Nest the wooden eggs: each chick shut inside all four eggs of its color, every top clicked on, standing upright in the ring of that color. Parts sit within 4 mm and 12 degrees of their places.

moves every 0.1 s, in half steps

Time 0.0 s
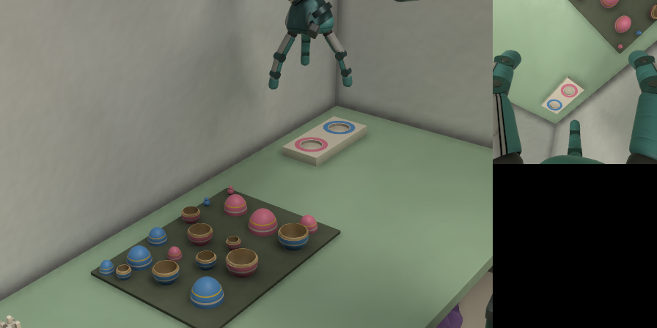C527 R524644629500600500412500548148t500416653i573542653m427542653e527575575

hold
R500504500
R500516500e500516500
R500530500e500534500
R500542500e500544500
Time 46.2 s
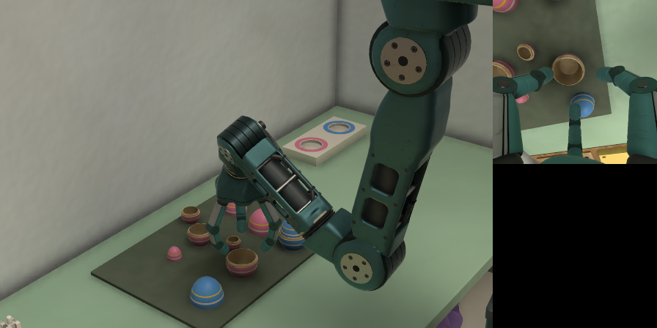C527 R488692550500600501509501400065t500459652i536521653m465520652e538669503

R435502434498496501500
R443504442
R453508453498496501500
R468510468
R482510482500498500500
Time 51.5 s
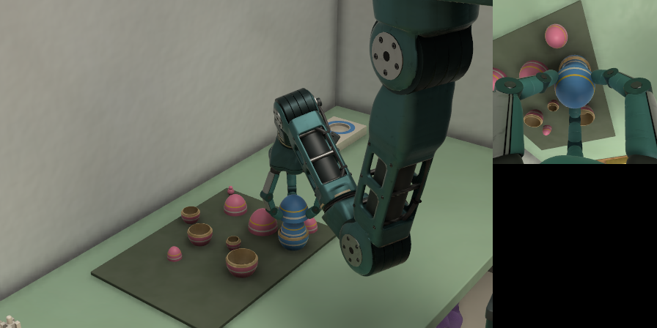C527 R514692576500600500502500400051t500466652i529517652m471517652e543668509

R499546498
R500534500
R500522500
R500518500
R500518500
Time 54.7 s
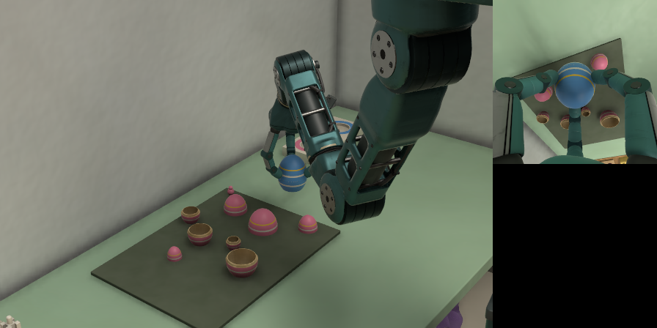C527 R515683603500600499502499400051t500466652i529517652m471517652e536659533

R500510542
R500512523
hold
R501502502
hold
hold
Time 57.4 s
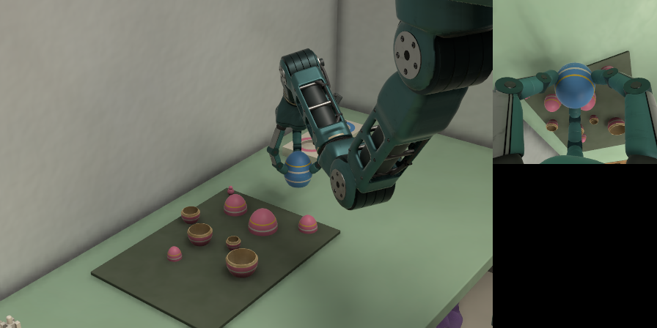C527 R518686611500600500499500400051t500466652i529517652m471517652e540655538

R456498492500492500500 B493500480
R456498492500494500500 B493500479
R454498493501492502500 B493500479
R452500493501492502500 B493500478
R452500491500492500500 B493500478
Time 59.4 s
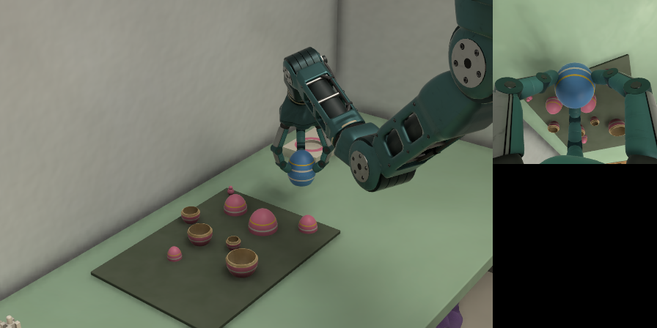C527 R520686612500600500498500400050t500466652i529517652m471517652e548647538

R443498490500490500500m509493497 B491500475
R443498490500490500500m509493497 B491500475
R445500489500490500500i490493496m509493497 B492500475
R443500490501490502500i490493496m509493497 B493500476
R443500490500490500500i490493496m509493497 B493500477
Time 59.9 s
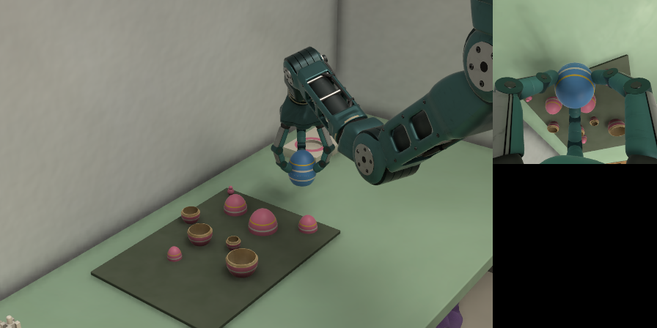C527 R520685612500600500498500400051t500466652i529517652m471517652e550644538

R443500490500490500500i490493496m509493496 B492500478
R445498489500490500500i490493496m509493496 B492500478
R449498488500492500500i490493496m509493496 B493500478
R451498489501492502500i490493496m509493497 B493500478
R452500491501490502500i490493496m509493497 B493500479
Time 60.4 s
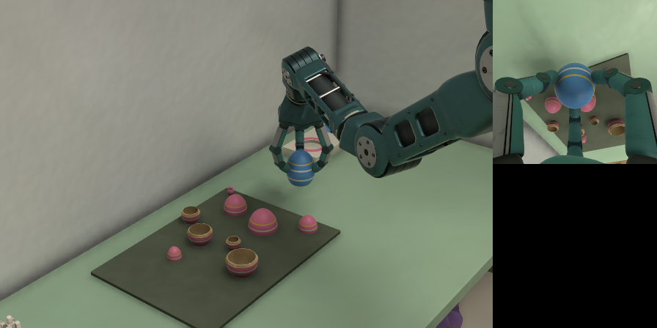C527 R520685612500600500499500400051t500466652i529517652m471517652e550640537

R452500491500490500500i490493496m509493497 B493500480
R452498491500492500500i490493497m509493497 B494500481
R453498491500492500500i490493497m509492497 B494500482
R455500490500492500500i490493497m509492497 B494500483
R458500492500494500500i490493496m509492497 B494500483
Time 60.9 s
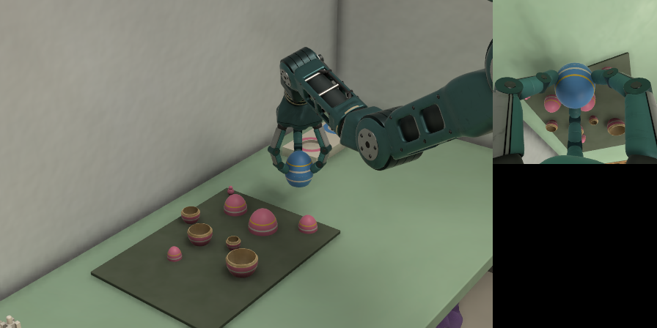C527 R519686612500600500500500400051t500466652i529517652m471517652e551636537

R460498491501494502500i490493496m509492497 B495500484
R462498492501494502500i490493496m509492497 B495500485
R462500492500492500500i490493496m509492497 B495500486
R465500494500494500500i490493496m509492497 B496500486
R468500491500494500500i490493497m509492497 B496500487
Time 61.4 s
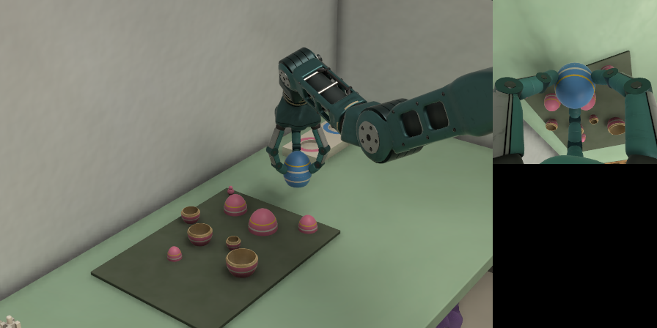C527 R518686611500600500500500400051t500466652i529517652m471517652e551633537

R471498492500494500500i490493497m509492497 B496500489
R471498494500494500500i490493497m509492497 B496500490
R471498494500496500500i490493496m509492497 B497500491
R476500495500496500500i490493496m509492497 B498500492
R479500494i490493496m509492497 B498500493
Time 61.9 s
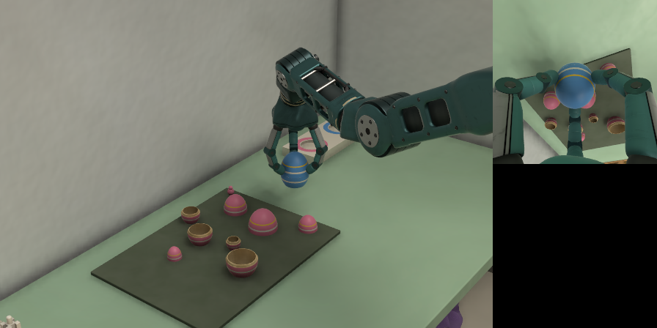C527 R516685610500600500501500400051t500466652i529517652m471517652e550630536

R482500495500496500500i490493496m509492497 B498500494
R484500496i490493497m509492497 B498500495
R486498496500498500500i490493497m509492497 B498500496
R488498495500498500500i490493497m509492497
R491500497i490493496m509492497 B500500499
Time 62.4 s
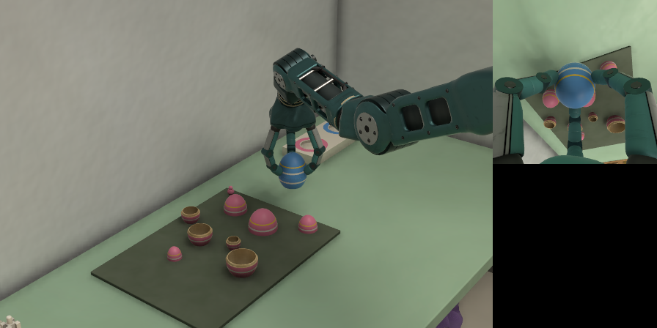C527 R515685610500600500502500400051t500466652i529517652m471517652e550629536

R495500497i490493496m509492497
Ri490493496m509492497 B500500499
R499500496i490493496m509492497 B501500498
R498498494i490493497m509492497 B501500497
R496498493500498500500i490493497m509492497 B502500495
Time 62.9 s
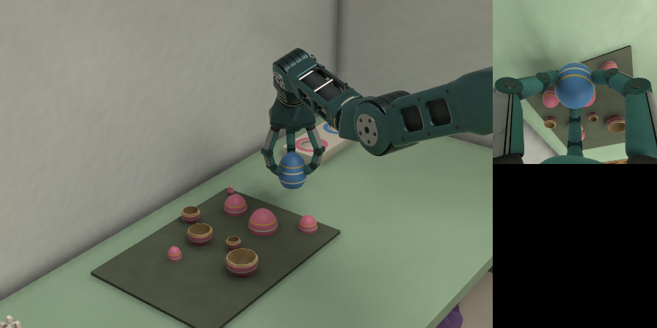C527 R515685610500600500502500400051t500466652i529517652m471517652e550629536

R493500492i490493497m509492497 B502500494
R493500490500498500500i490493496m509492497 B503500493
R490500486500498500500i490493496m509492497 B504500492
R487500485500498500500i490493496m509492497 B505500490
R485500484500496500500i490493496m509492496 B505500489
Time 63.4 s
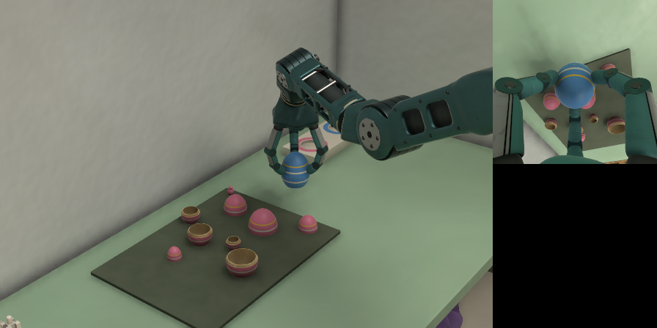C527 R517685610500600500501500400051t500466652i529517652m471517652e551632536

R482500480i490493496m509492496 B505500488
R479500477500496500500i490493496m509492496 B505500487
R478498473500494500500i490493496m509492497 B506500485
R475498472500494500500i490493496m509492497 B507500484
R473500472498494501500i490493497m509492497 B507500484
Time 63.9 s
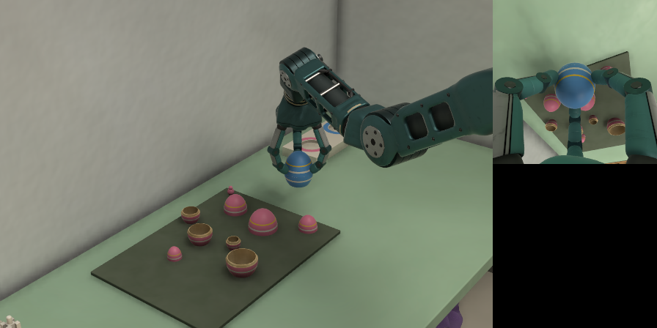C527 R518685611500600500500500400051t500466652i529517652m471517652e553635537

R469500472498494501500i490493497m509492497 B507500483
R467500466500494500500i490493497m509492497 B508500482
R466498464500494500500i490493496m509492497 B508500481
R465500465500492500500i490493496m509492497 B508500480
R463500465500492500500i490493496m509492497 B509500479
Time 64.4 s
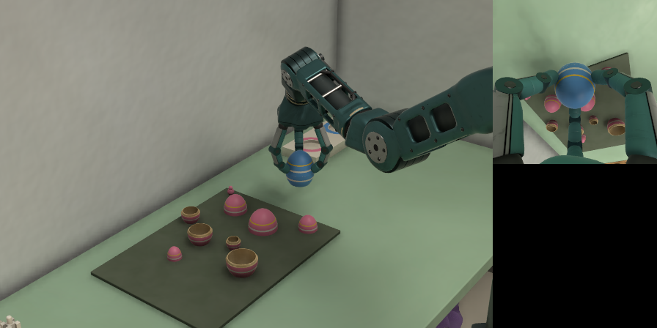C527 R519685612500600500499500400051t500466652i529517652m471517652e554639539

R462500461500492500500i490493497m509492497 B509500478
R459498460500492500500i490493497m509492497 B509500478
R458500458498492501500i490493497m509492497 B510500477
R456500457498492501500i490493496m509492497 B510500476
R454500457500492500500i490493496m509492497 B510500476
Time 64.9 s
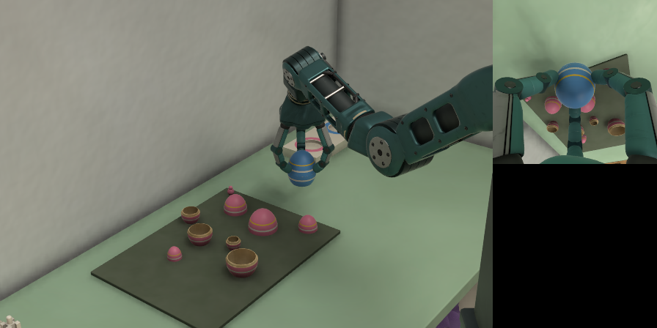C527 R520685612500600500498500400051t500466652i529517652m471517652e556642541

R454500457500490500500i490493496m509492497 B510500476
R452498456500490500500i490493497m509492497 B511500476
R452498456500490500500i490493497m509492497 B511500475
R451500454500490500500i490493497m509491497 B510500475
R453500453498490501500i490493496m509492496 B510500475
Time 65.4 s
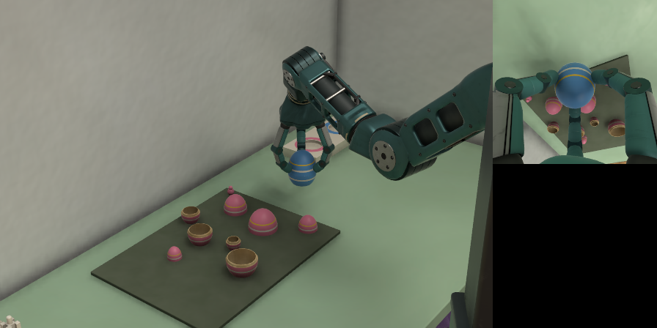C527 R520685612501600500498500400051t500466652i529517652m471517652e558644543

R450498452498490501500i490493496m509492496 B511500475
R449500453500490500500i490493496m509492496 B511500475
R451500454500490500500i490493496m509492497 B510500475
R452500456500492500500i490493496m508492497 B510500475
R451498454500492500500i490493497m508492497 B511500475
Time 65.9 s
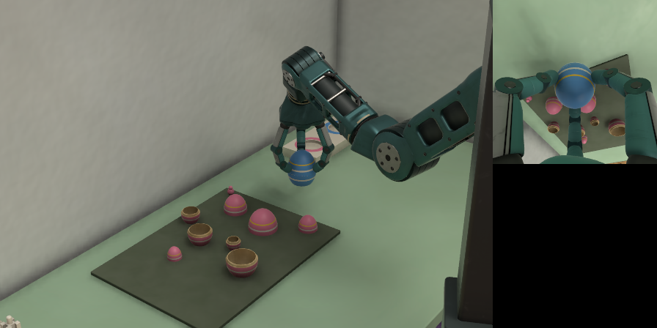C527 R520685612501600500498500400051t500466652i529517652m471517652e559646545

R451498454500490500500i490493497m509491497 B511500475
R452500456498490501500i490493497m509491497 B510500476
R452500456498490501500i490493496m509492497 B510500477
R451500454501490502500i490493496m509491497 B510500477
R454500455501490502500i490493496m509491497 B509500477
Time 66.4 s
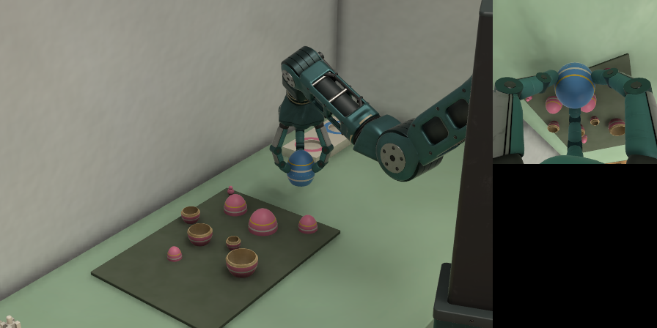C527 R520686612500600500498500400051t500466652i529517652m471517652e561647547

R455498459500490500500i490493497m509491497 B509500478
R457498460500492500500i490493497m509491497 B509500479
R457500460500492500500i490493496m509491496 B509500480
R458500462500492500500i490493496m509491496 B508500481
R460500464498492501500i490493496m509491496 B508500482
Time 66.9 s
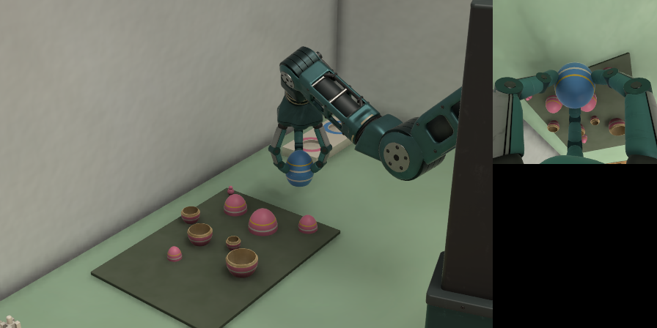C527 R519686612500600500499500400050t500466652i529517652m471517652e563648549

R462498463498492501500i490493497m508491497 B508500482
R463498467500492500500i490493497m508491497 B507500483
R466498470500492500500i490493497m508491497 B506500484
R468500470500494500500i490492496m508491496 B506500486
R469500472500494500500i490492496m508491496 B506500487
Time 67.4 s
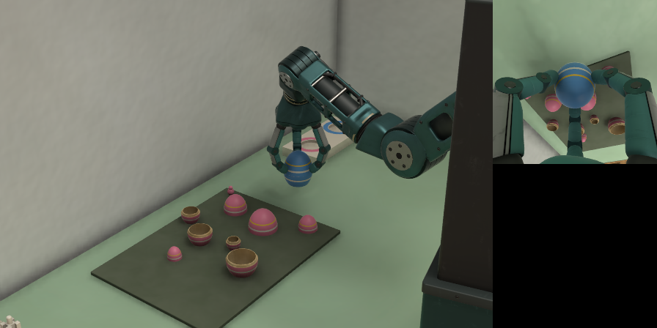C527 R518685611500600500499500400051t500466652i529517652m471517652e564647551

R471500473500494500500i490492496m508491496 B505500488
R474498476500494500500i491493497m508491497 B505500488
R477498478500496500500i491493497m508491497 B505500490
R480498481500496500500i491492497m508491497 B504500491
R480500483500496500500i491492496m508491497 B503500493
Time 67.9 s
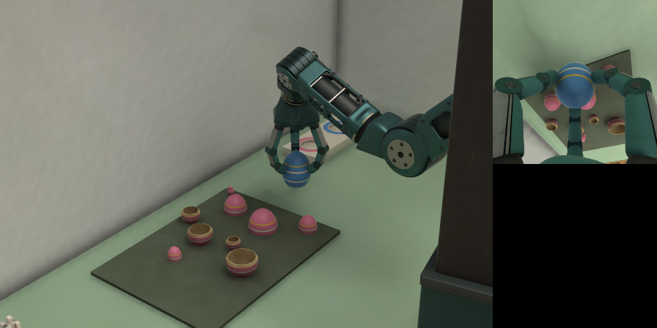C527 R517685611500600500500500400051t500466652i529517652m471517652e564647551

R483500484500496500500i491492496m508491497 B502500494
R483498486i491492496m508491497 B502500496
R489498491501498502500i491493497m508491497 B502500497
R492498494501498502500i491493497m508491497 B501500498
R494500495500498500500i491493497m508491497
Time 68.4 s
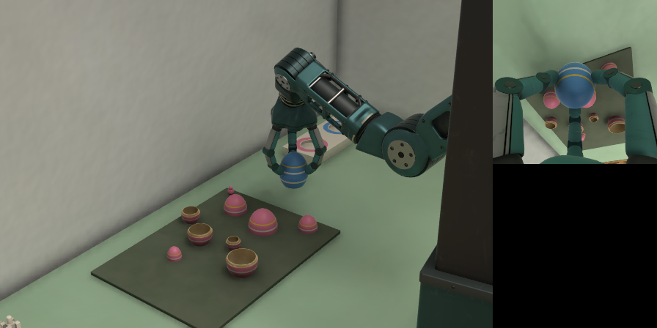C527 R516685610500600500501500400051t500466652i529517652m471517652e564647551

Ri491492497m508491497
R496500495i491492497m508491497 B501500501
Ri491492497m508491497 B501500503
Ri491492497m508491497 B501500504
Ri491492497m508491497 B501500505
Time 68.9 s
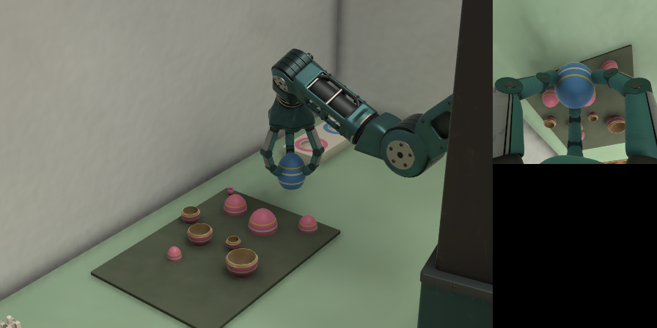C527 R515686609500600500502500400051t500466652i529517652m471517652e564647551

R504498499i491492497m508491497 B502500506
R504498501i491492497m508491497 B503500507
R507500502500502500500i491492497m508491497 B503500507
R507500504500504500500i491492497m508491497 B503500508
R509500503i491492497m508491497 B503500509
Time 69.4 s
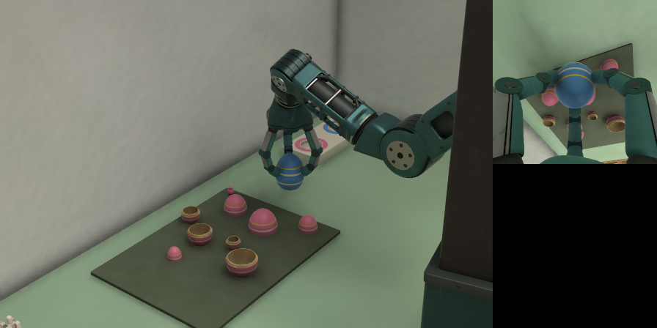C527 R514685609500600500503500400051t500466652i529517652m471517652e563647551

R509498502500502500500i491492496m508491497 B503500510
R511500501500504500500t500508498i491492496m508491497 B504500511
R511500503500504500500i491492496m508491497 B504500512
R514500506500504500500i491492497m508491497 B504500513
R516498506500506500500i491492497m508491497 B505500514
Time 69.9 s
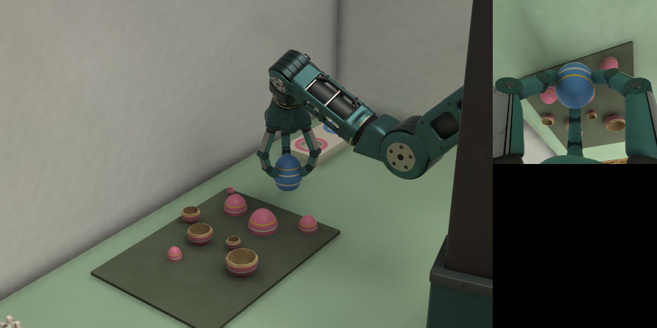C527 R513685608500600500504500400051t500466652i529517652m471517652e563648552

R516498506500506500500i491492497m508491497 B506500515
R516500506500506500500i491492497m508491497 B506500515
R517500508500506500500i491492497m508491497 B505500516
R519500507500506500500i491492497m508491497 B506500517
R519498507499506498500i491492497m508491497 B506500518
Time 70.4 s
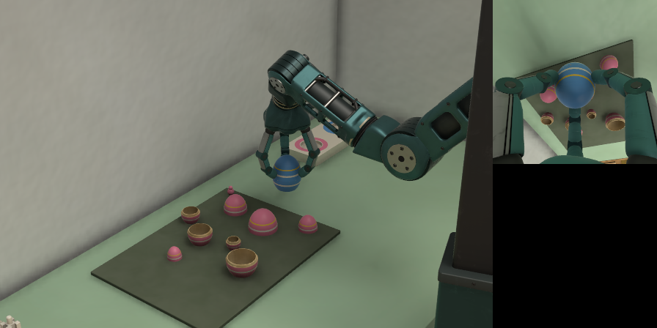C527 R512685607500600500505500400051t500466652i529517652m471517652e564650553

R521500508499506498500i491492497m508491497 B506500518
R522500510500506500500i491492497m508491497 B507500519
R521500508500508500500i491492497m508491497 B507500520
R522498510500508500500i491492497m508491497 B507500520
R524498510500508500500i491492497m508491497 B507500521
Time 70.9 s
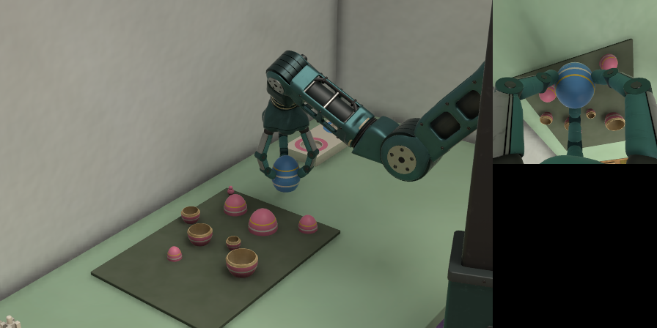C527 R512685607500600500505500400051t500466652i529517652m471517652e564651554

R526500509500508500500i491492497m508491497 B508500521
R526500509500508500500i491492497m508491497 B508500522
R527500513500508500500i491492496m508491497 B508500522
R527498513500508500500i491492496m508491497 B508500523
R526498511500508500500i491492497m508491497 B508500523
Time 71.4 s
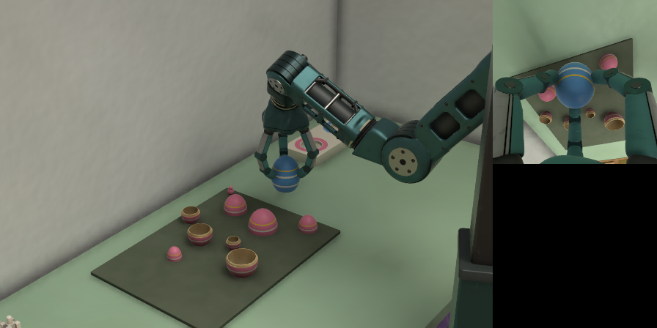C527 R512685606500600500506500400051t500466652i529517652m471517652e564653556

R528500510500510500500i491492497m508491497 B508500524
R528500510499510498500i491492497m508491497 B509500525
R529500512499508498500i491492497m508491497 B509500525
R529500514500508500500i491492497m508491497 B509500525
R529500514500510500500i491492497m508491497 B508500525
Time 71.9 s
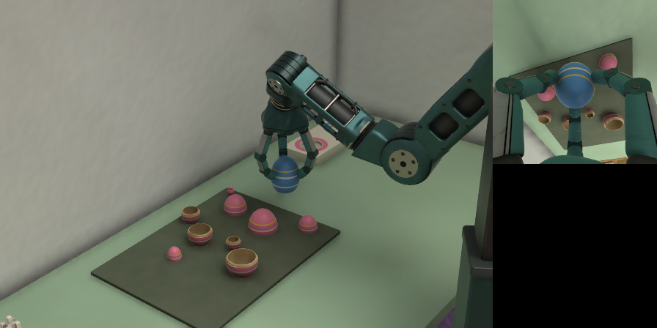C527 R511685606500600500507500400051t500466652i529517652m471517652e565655558

R531498514500510500500i491492497m508491497 B509500525
R531498514500510500500i491492497m508491497 B509500525
R531500514500510500500i491492497m508491497 B509500525
R531500514500510500500i491492497m508491497 B509500525
R531500514500510500500i491492496m508491497 B509500525
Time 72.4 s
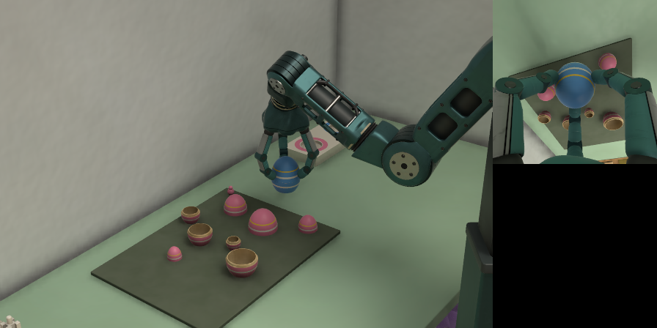C527 R512685606500600500507500400051t500466652i529517652m471517652e565657560

R529500514500510500500i491492496m508491497 B509500526
R529498514502510499500i491492496m508491497 B509500526
R531498514501510498500i491492497m508491497 B509500526
R531500514499510498500i491492497m508491497 B509500525
R531500514500510500500i491492497m508491497 B509500525
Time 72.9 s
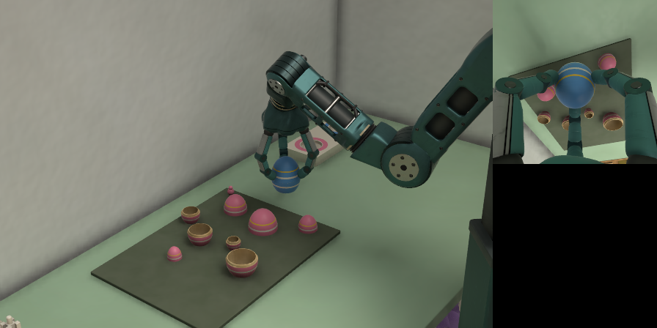C527 R512685606501600500507500400051t500466652i529517652m471517652e565658562

R531500514500510500500i491492497m508491497 B509500525
R532500516500510500500i491492497m508491497 B509500525
R529500514500510500500i491492497m508491497 B508500524
R529500514500510500500i491492497m508491497 B508500524
R529498514500510500500i491492497m508491497 B508500523
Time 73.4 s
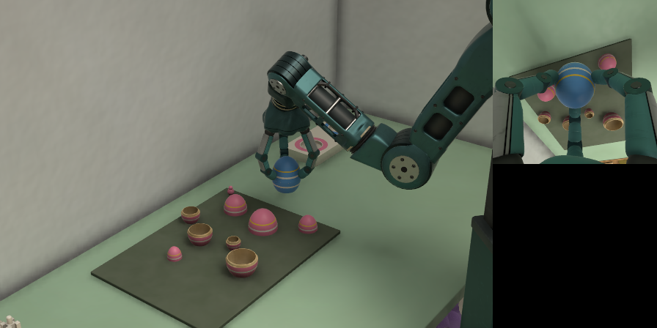C527 R512685606500600500506500400051t500466652i529517652m471517652e565660564

R529498514500510500500i491492497m508491497 B508500523
R529500514500510500500i491492497m508491497 B508500523
R529500512499510498500i491492497m508491497 B508500522
R527500513499508498500i491492497m508491497 B508500521
R527500513500508500500i491492497m508491497 B508500521
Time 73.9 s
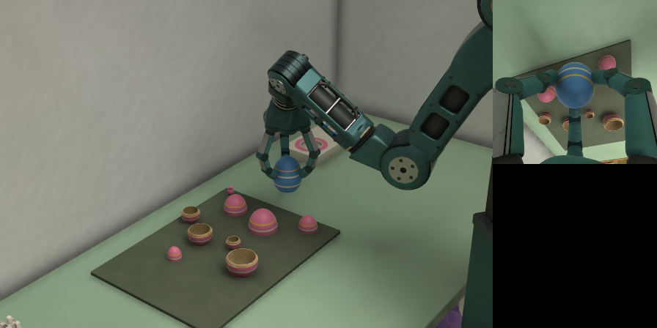C527 R512686606500600500506500400051t500466652i529517652m471517652e565662566

R527500513500508500500i491492496m508491497 B508500521
R525498514500508500500i491492496m508491497 B507500520
R524498512500508500500i491492497m508491497 B507500520
R524500512500508500500i491492497m508491497 B506500519
R524500512502508499500i491492497m508491497 B506500518
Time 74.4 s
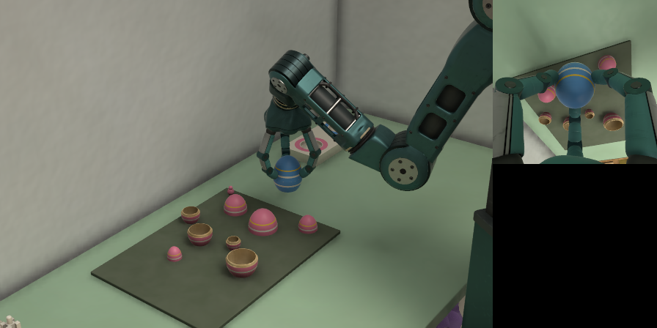C527 R513686606500600500506500400051t500466652i529517652m471517652e565663568

R522500512502508499500i491492497m508491497 B506500517
R522498512500508500500i491492497m508491497 B506500516
R522500512500508500500i491492497m508491497 B506500515
R519500509500506500500i491492497m508491497 B506500515
R519500509500506500500i491492497m508491497 B505500514
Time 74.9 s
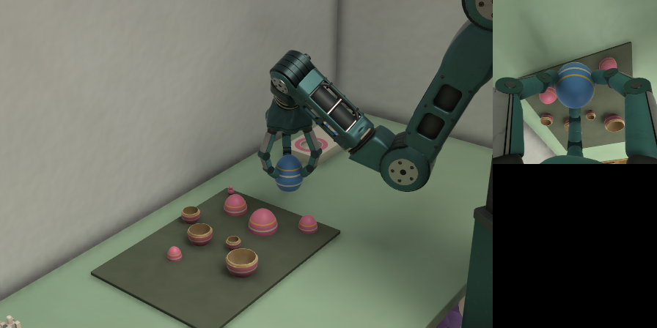C527 R513685607500600500505500400051t500466652i529517652m471517652e565664569

R517498509499506498500i491492497m508491497 B504500513
R517498508499506498500i491492496m508491497 B504500512
R515498508500506500500i491492496m508491497 B504500512
R515500508i491492496m508491497 B504500511
R513500509500504500500i491492497m508491497 B504500510
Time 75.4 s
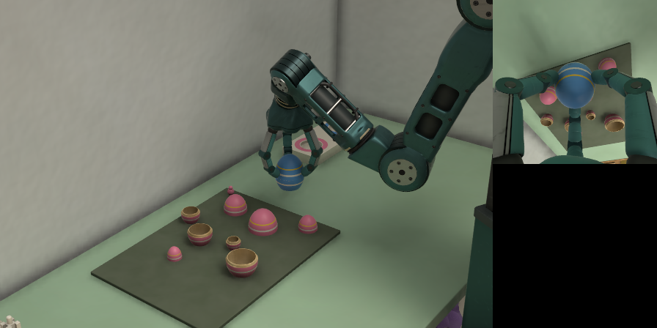C527 R514685608500600500504500400051t500466652i529517652m471517652e565665570

R513500509500504500500i491492497m508491497 B503500508
R512500507500504500500i491492497m508491497 B503500507
R512500505500504500500i491492497m508491497 B502500507
R510498505500504500500i491492497m508491497 B502500506
R508498506i491492497m508491497 B502500505
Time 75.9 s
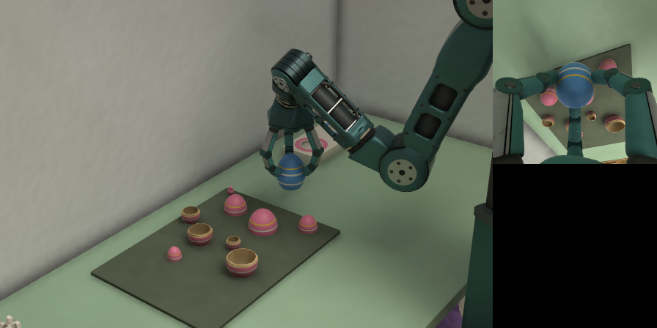C527 R514685608500600500503500400051t500466652i529517652m471517652e565665571

R506500505500502500500i491492497m508491497 B502500503
R506500505i491492497m508491497 B501500503
R505500503500502500500i491492497m508491497
R505500503i491492497m508491497
Ri491492497m508491497
